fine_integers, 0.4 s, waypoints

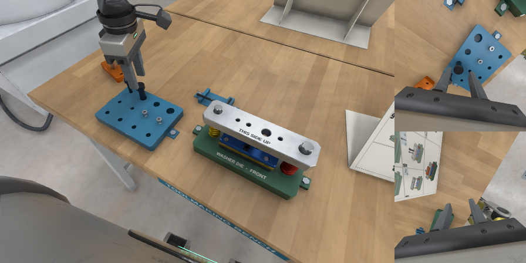R 280 -300 217, 1 0 -100, -91 -42 -1, 41. L 417 296 97, 0 0 -100, -98 -20 0, 40. Base. Head 20 54. Camera 108 25 404, 55 20 -81, 34 -94 0
27976,-30010,21721,-26469,16875,-117,4066,41701,29641,9746,-24317,19884,86,3988,0,0,0,3510,9490

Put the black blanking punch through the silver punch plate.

27977,-30044,21705,-26472,16877,-118,4066,41931,29758,7294,-24299,19897,-12,3988,-3,-4,-5,3507,9488
